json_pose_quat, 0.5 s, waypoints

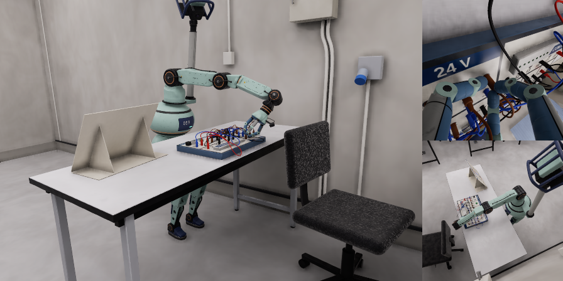R 583 -68 816, -39 -53 -75, -41 -64 66, 10, tips 0 -17 146, 8 7 143, -9 7 144. Base. Camera 1470 -1468 1174, -62 75 -23, 78 63 -3
{"arm": {"position": [0.583, -0.068, 0.816], "rotation": [0.330, 0.897, -0.270, -0.119], "gripper": 0.010, "thumb": [0.000, -0.017, 0.146], "index": [0.008, 0.007, 0.143], "middle": [-0.009, 0.007, 0.144]}, "base": [0.000, 0.000, 0.000]}

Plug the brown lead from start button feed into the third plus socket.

{"arm": {"position": [0.582, -0.069, 0.821], "rotation": [0.328, 0.898, -0.269, -0.120], "gripper": 0.054, "thumb": [0.000, -0.030, 0.146], "index": [0.033, 0.018, 0.147], "middle": [-0.031, 0.018, 0.147]}}
